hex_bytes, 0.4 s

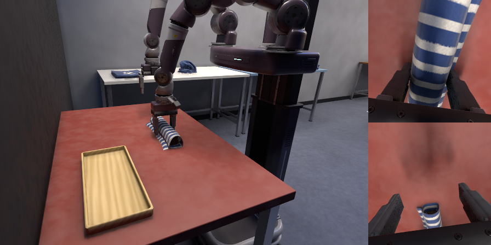R -145 240 1047, 0 100 0, 92 0 40, 94. L -71 358 829, 0 100 1, -91 0 -41, 60. Base. Camera 1174, 1 36 93, 100 -3 0

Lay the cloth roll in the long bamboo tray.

8008008008008008000007FF8007FF806805802724800800800
